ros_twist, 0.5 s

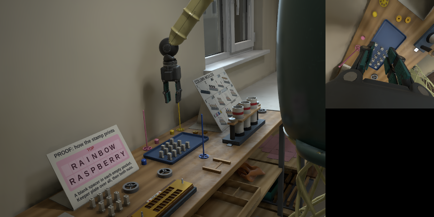R 810 -73 222, 0 -1 -100, -83 -55 0, 36. Camera -252 756 558, 78 -56 -27, -60 -79 -8

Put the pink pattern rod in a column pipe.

twist: {linear: {x: 0.072, y: 0.211, z: 0.016}, angular: {x: 0.00, y: 0.00, z: -0.21}}
gripper: {position: 0.033}
